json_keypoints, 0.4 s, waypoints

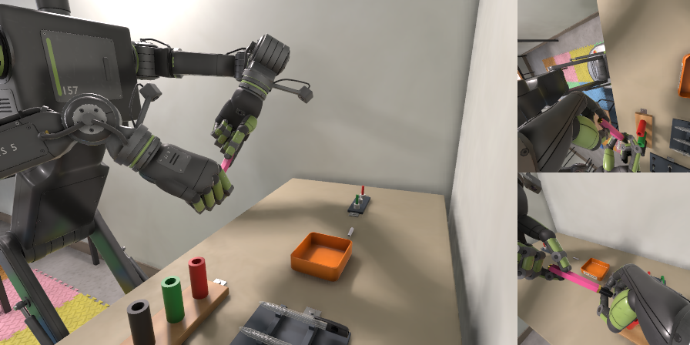R 479 -55 903, -8 55 -83, 99 14 -1, 0, tips 18 41 104, 20 50 107, 7 46 62, -10 43 56, -22 41 51. L 465 20 963, 10 -80 -59, 68 -38 63, 0, tips 11 -37 122, 19 -58 125, 7 -45 63, -10 -43 56, -22 -42 51. Base. Camera 786 -435 1087, -47 84 -27, 88 48 -4
{"right": {"points": [489.1, -121.1, 1002.7, 469.1, -56.3, 903.2, 488.9, -53.5, 903.0], "thumb": [17.8, 40.6, 104.5], "index": [19.7, 49.6, 107.3], "middle": [6.8, 45.6, 62.2], "ring": [-9.8, 42.6, 55.9], "little": [-22.1, 41.5, 50.8]}, "left": {"points": [453.5, 116.0, 1033.8, 472.3, 15.9, 969.6, 458.7, 23.4, 957.1], "thumb": [10.6, -36.9, 122.5], "index": [19.1, -58.1, 125.0], "middle": [6.7, -44.9, 62.7], "ring": [-10.2, -43.0, 56.3], "little": [-22.2, -41.6, 50.9]}, "base": [0.0, 0.0, 0.000]}

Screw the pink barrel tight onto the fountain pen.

{"right": {"points": [489.3, -121.8, 1002.9, 462.0, -57.7, 903.7, 496.5, -52.9, 903.4], "thumb": [16.7, 26.2, 106.0], "index": [16.6, 70.5, 107.2], "middle": [6.2, 44.1, 74.8], "ring": [-9.7, 40.5, 62.5], "little": [-20.9, 38.7, 59.4]}, "left": {"points": [453.4, 116.4, 1034.0, 472.0, 16.4, 969.5, 458.4, 24.0, 956.9], "thumb": [19.4, -55.9, 114.5], "index": [19.9, -36.4, 115.1], "middle": [6.6, -45.0, 63.1], "ring": [-10.4, -43.2, 56.2], "little": [-21.8, -41.6, 50.8]}, "base": [0.0, 0.1, 0.000]}
